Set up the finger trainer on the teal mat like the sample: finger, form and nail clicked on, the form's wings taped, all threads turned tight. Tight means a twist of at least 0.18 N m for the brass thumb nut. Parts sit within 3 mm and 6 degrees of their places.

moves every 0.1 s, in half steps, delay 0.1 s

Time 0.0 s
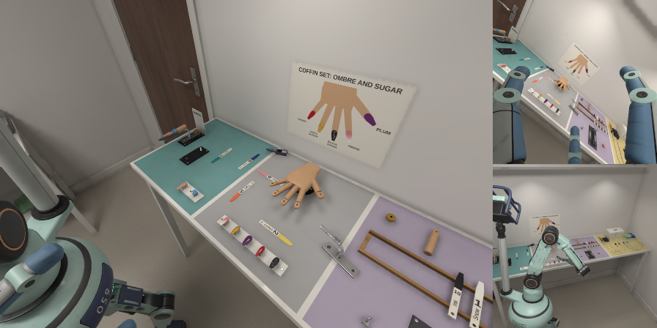C542 R450563273554507584583481448142t500418647i571541647m429541647e398495277

hold
B502498503
B508494512
B515489525
B523484537
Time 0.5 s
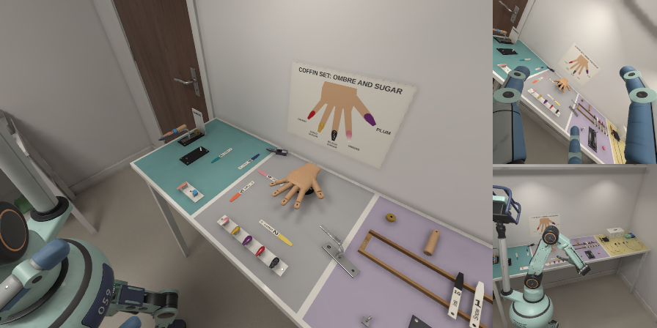C542 R454562274551507586585481451142t500418647i571541647m429541647e402495275

B531479548
B537476557
B542473565
B545471571
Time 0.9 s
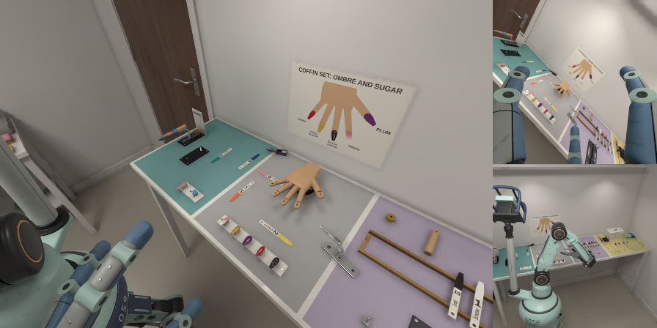C542 R472563277538507592591481464142t500418647i571541647m429541647e416495272

B547469574
B549468576
B549469575
B547471572
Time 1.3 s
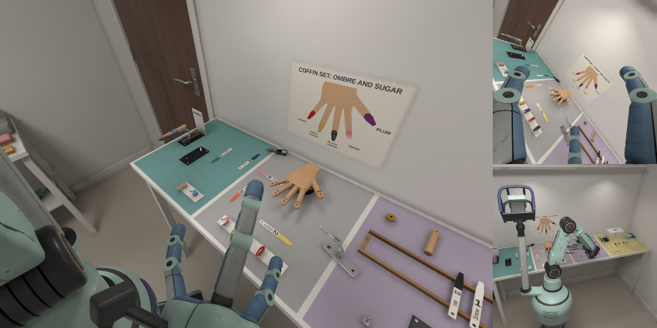C542 R498563288516507599597481486142t500418647i571541647m429541647e444495271

B543473567
B538475561
B534477554
B527481543
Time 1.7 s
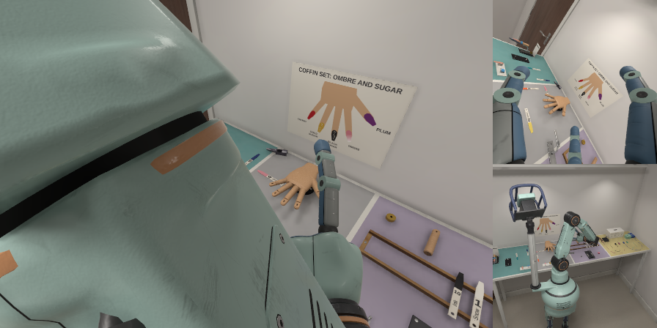C542 R520563305494507600598481507142t500418647i571541647m429541647e475495277

B520486531
B512491520
B505497508
hold
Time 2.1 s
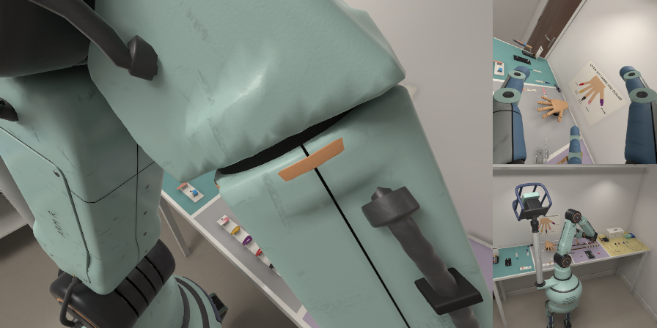C542 R526563311487507599597481514142t500418647i571541647m429541647e483495280

hold
hold
hold
hold
